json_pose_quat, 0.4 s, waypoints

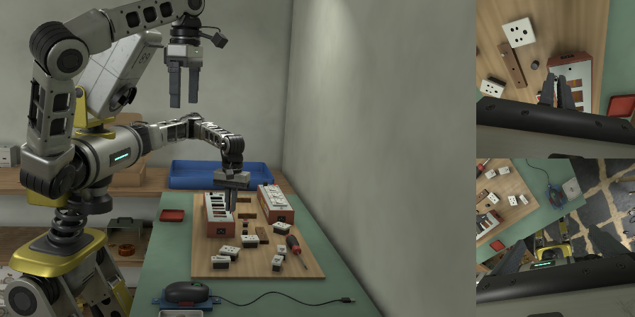R 323 -110 1291, 0 0 -100, 0 -100 0, 110. L 346 301 912, 0 0 -100, -100 9 0, 7. Base. Camera 660 -1086 1390, -20 95 -22, 97 22 5
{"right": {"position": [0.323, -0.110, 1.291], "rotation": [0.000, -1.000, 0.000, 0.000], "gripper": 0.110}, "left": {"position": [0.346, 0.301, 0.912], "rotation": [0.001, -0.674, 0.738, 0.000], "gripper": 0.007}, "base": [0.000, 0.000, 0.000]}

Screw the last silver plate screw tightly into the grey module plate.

{"left": {"position": [0.319, 0.293, 0.894], "rotation": [-0.001, -0.774, 0.633, 0.000], "gripper": 0.000}}
